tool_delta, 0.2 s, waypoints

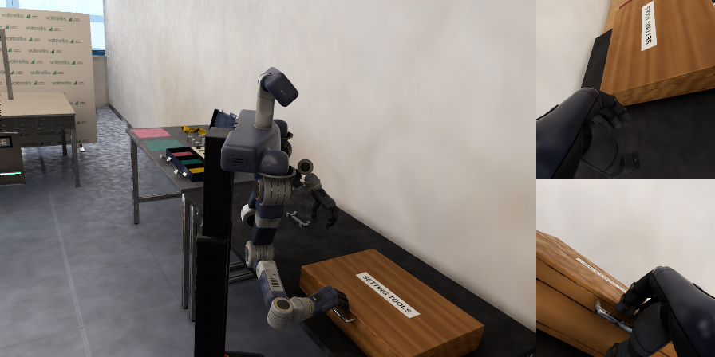R 292 853 1150, 64 68 36, 59 -74 33, 43, tips 9 -2 124, 21 56 126, 4 56 125, -13 56 122, -27 59 109. L 281 770 1583, -1 100 -1, -82 0 57, 44, tips 15 -17 125, 21 -76 125, 4 -76 125, -12 -77 122, -28 -79 109. Base. Camera 1799, 3 35 94, 100 -8 0

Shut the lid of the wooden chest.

R500504496500500500501t500500500i500500500m500499500r500499500l500499499 L500500500500500500499t500501500l500500500 B500500500
